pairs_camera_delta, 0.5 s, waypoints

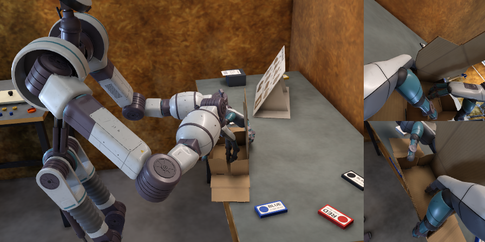R 151 155 1600, -25 93 27, 83 6 56, 119, tips 22 -10 152, 30 129 153, 6 131 155. L 239 59 1708, -30 63 -71, -95 -24 18, 119, tips 22 14 152, 30 -125 155, 5 -130 154. Base. Camera 946, -7 -88 -47

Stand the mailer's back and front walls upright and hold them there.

R: position x=-2 y=+12 z=+4 rotation rx=-1.2 ry=-1.5 rz=+2.7 thumb thumb_x=+0 thumb_y=+2 thumb_z=+0 index index_x=+0 index_y=+0 index_z=+0 middle middle_x=+0 middle_y=+9 middle_z=+0 | L: position x=+1 y=+2 z=+1 rotation rx=+0.1 ry=+0.0 rz=+0.1 grip=-1 thumb thumb_x=-2 thumb_y=-1 thumb_z=+0 index index_x=+0 index_y=+5 index_z=+1 middle middle_x=+0 middle_y=+0 middle_z=+0 | base forward=+0 left=+0 turn_left=+0.0
